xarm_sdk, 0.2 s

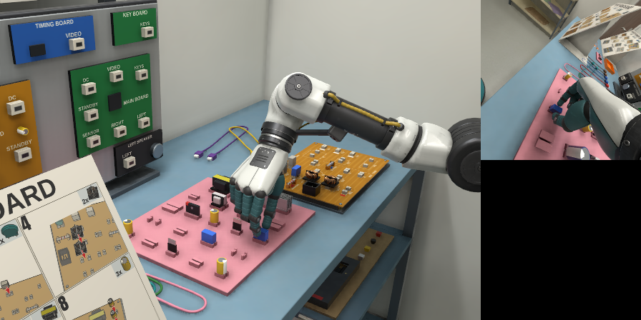R 522 -160 39, 1 3 -100, 36 93 3, 7, tips 15 30 124, 16 61 125, 7 43 73, -10 40 65, -21 39 59. Base. Camera 420 589 489, 17 -90 -40, -98 -20 3
arm.set_servo_cartesian([521.6, -160.5, 38.6, 178.1, -0.4, 158.8])
arm.set_gripper_position(61)
arm.move_thumb(15.3, 30.3, 123.8)
arm.move_index(15.5, 61.2, 124.6)
arm.move_middle(6.6, 43.1, 72.7)
arm.move_ring(-9.9, 40.0, 65.2)
arm.move_little(-21.3, 39.1, 58.9)
base.move(0.0, 0.0, 0.0)

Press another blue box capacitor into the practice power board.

arm.set_servo_cartesian([521.3, -160.4, 33.4, 178.1, -0.4, 158.7])
arm.set_gripper_position(96)
arm.move_thumb(14.9, 28.6, 124.1)
arm.move_index(15.1, 65.0, 124.8)
arm.move_middle(6.5, 44.1, 74.6)
arm.move_ring(-10.0, 40.0, 65.9)
arm.move_little(-21.5, 39.2, 59.4)
base.move(-0.1, 0.0, 0.0)
